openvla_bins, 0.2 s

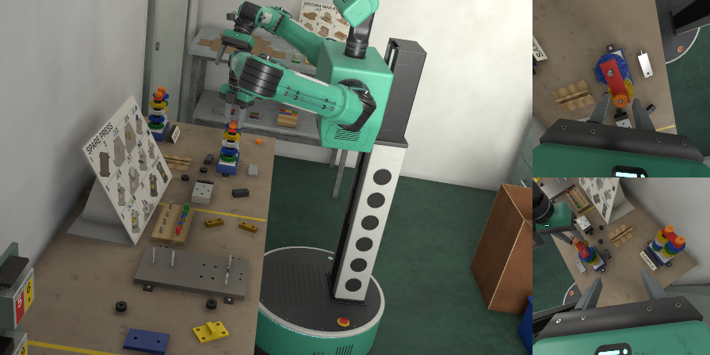R -140 -409 2207, -40 91 -10, -86 -34 37, 73. L -110 -186 2052, -15 88 45, 83 36 -43, 42. Base. Camera 1771, 15 -88 -46

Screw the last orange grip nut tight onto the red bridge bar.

128 128 128 128 128 128 168 129 127 128 141 53 89 98 128 128 128
